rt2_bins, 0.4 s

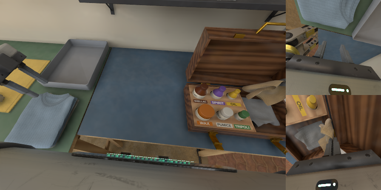R 404 -488 167, 45 0 -90, 90 -2 45, 3. L 292 366 189, 0 -35 -94, 100 -1 0, 45. Base. Head 5 58. Camera 109 6 481, 53 5 -85, 9 -100 0

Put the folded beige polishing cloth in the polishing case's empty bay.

0 126 126 121 127 124 128 243 128 128 128 128 128 128 151 128 128 128 128 128
